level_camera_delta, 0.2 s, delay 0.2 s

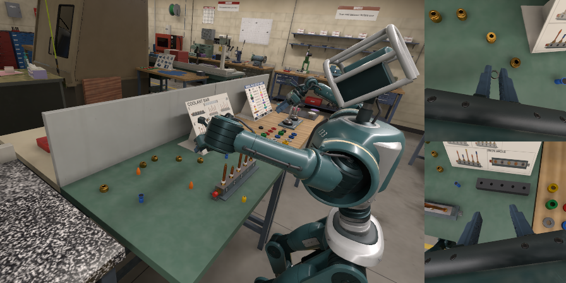R 405 322 1214, -60 79 14, 22 -1 98, 50. L -14 466 917, -40 76 51, 80 1 61, 15. Base. Camera 586, 4 42 91, 99 -10 0

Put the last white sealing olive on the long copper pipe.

R499501500500500500500 L499501500500500500485 B457500500
